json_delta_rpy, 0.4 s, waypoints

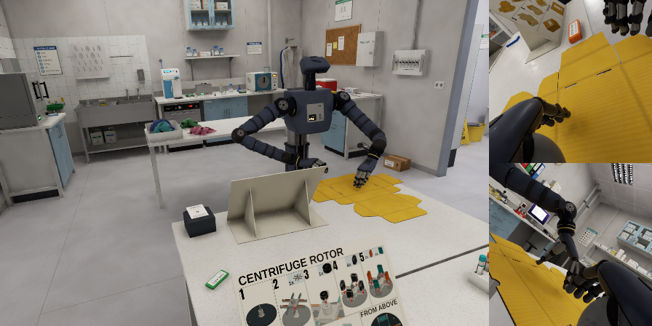R 389 -120 60, 48 46 -75, 55 51 66, 52, tips 15 14 125, 21 80 125, 4 81 125, -12 81 122, -28 82 109. L 542 36 37, -6 -2 -100, -33 94 0, 96, tips 15 12 123, 21 -104 125, 4 -106 126, -13 -107 122, -28 -104 102. Base. Camera 1778 -1068 726, -89 31 -34, 34 94 -5

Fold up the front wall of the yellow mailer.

{"right": {"position": {"x": -30.3, "y": 53.9, "z": -32.7}, "rotation": {"roll": 5.3, "pitch": -6.6, "yaw": 6.6}, "thumb": {"thumb_x": 0.0, "thumb_y": 0.2, "thumb_z": 0.0}, "index": {"index_x": 0.0, "index_y": -0.4, "index_z": 0.0}, "middle": {"middle_x": 0.0, "middle_y": 0.6, "middle_z": 0.0}, "ring": {"ring_x": 0.0, "ring_y": 0.7, "ring_z": 0.0}, "little": {"little_x": -0.1, "little_y": 0.0, "little_z": 0.0}}, "left": {"position": {"x": -0.4, "y": -0.3, "z": -22.1}, "rotation": {"roll": -0.1, "pitch": -0.2, "yaw": -0.1}, "thumb": {"thumb_x": 0.1, "thumb_y": -0.6, "thumb_z": 0.6}, "index": {"index_x": 0.0, "index_y": -1.6, "index_z": -0.2}, "middle": {"middle_x": 0.0, "middle_y": -0.2, "middle_z": 0.0}, "ring": {"ring_x": 0.1, "ring_y": 0.9, "ring_z": 0.1}, "little": {"little_x": 0.1, "little_y": -0.2, "little_z": 0.1}}}
